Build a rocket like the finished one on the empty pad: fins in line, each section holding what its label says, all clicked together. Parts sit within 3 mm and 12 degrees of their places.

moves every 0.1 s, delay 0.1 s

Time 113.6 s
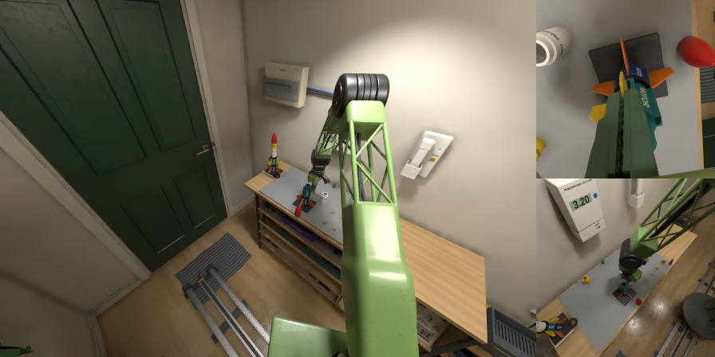C539 R567696454499600500432500427001e561539386

R500506500
R500506500
R500506500
R500505500
R500506500
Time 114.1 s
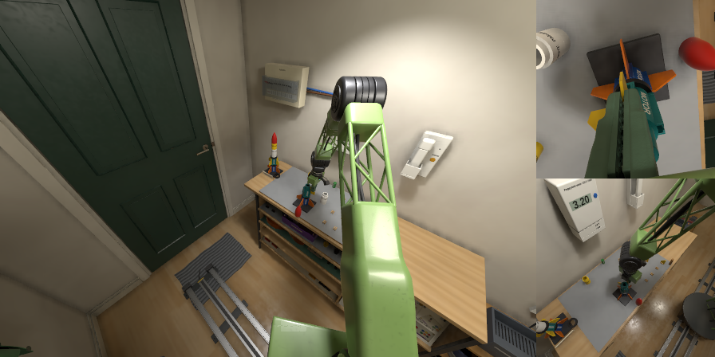C539 R567699454500600500432500427001e561541388

R500506500
R500506500
R500506500
R500506500
R500505500
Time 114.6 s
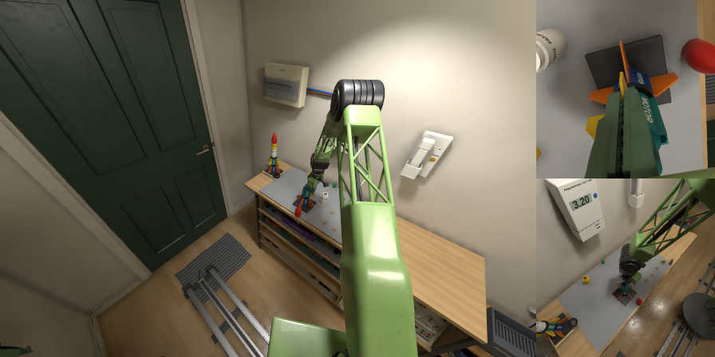C539 R567703454500600500432500427001e562543389

R500505500
R500505500
R500506500
R500506500
R500506500
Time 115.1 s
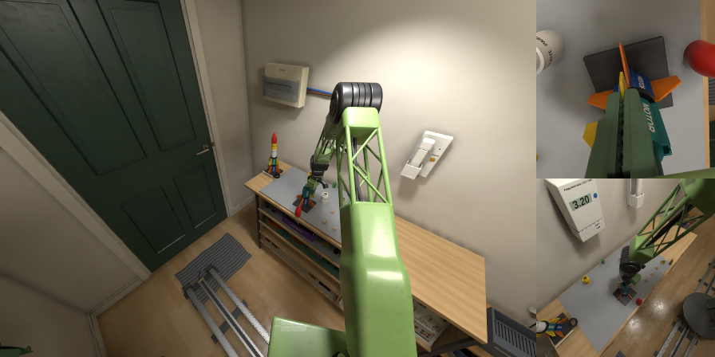C539 R567705454500600500432500427001e562545391

hold
hold
hold
hold
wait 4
R500500500500500500510
